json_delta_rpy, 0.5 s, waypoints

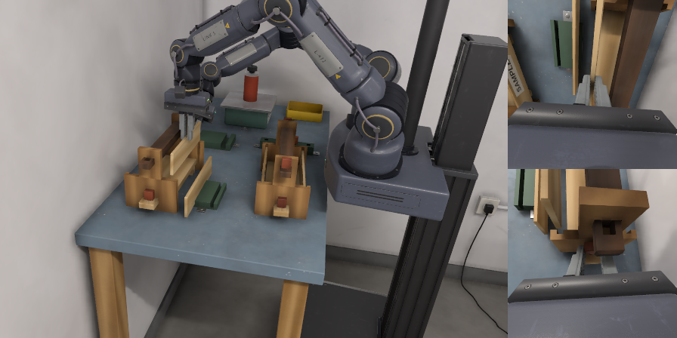R 616 26 91, 10 66 -75, 97 9 21, 23. L 553 182 169, 0 3 -100, 100 9 0, 7. Base. Camera 128 1218 647, 19 -87 -46, -97 -25 7

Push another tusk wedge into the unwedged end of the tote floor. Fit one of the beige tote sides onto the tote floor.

{"right": {"position": {"x": -0.9, "y": 1.3, "z": -0.9}, "grip": 0.00}, "left": {"position": {"x": 0.7, "y": -1.2, "z": -5.2}, "grip": 0.00}, "base": {"forward": -0.4, "left": -0.1, "turn_left": 0.0}}
